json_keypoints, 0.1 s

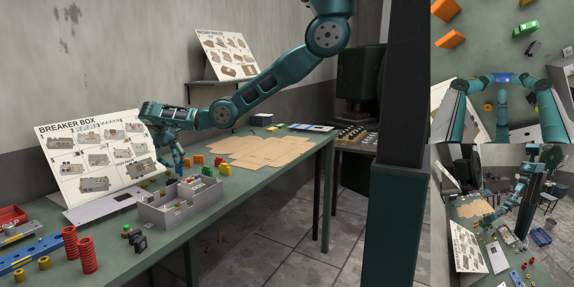R 611 71 71, -10 -22 -97, -58 81 -12, 26, tips 0 -25 152, 22 13 152, -11 7 147. Base. Camera -152 810 433, 58 -77 -27, -80 -59 -6
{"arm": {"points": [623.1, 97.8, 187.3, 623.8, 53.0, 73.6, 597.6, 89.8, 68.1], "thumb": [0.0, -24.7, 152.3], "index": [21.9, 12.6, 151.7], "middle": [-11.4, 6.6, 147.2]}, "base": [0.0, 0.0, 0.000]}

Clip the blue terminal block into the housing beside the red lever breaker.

{"arm": {"points": [623.2, 97.9, 198.1, 619.5, 59.0, 83.6, 601.9, 83.8, 79.9], "thumb": [0.0, -15.1, 147.9], "index": [11.0, 5.7, 146.8], "middle": [-11.0, 6.6, 147.0]}}
